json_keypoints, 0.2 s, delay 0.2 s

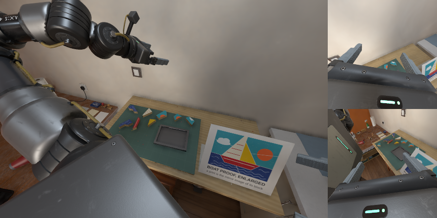R 330 -60 1397, -9 91 -41, 100 9 -1, 110. L 445 456 1469, 93 6 -37, -5 -96 -28, 110. Base. Camera 114 61 1631, 51 54 -67, 73 -69 0
{"right": {"points": [340.2, -169.0, 1445.9, 264.9, -66.1, 1397.0, 394.3, -54.0, 1396.1]}, "left": {"points": [333.9, 448.5, 1513.0, 442.2, 393.4, 1450.9, 448.4, 518.1, 1487.2]}, "base": [0.0, 0.0, 0.000]}

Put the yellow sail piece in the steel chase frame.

{"right": {"points": [334.4, -169.0, 1447.6, 259.3, -66.2, 1398.4, 388.7, -54.0, 1398.1]}, "left": {"points": [327.9, 448.4, 1514.7, 436.4, 393.3, 1453.0, 442.5, 518.0, 1489.4]}, "base": [53.3, -0.8, -0.026]}
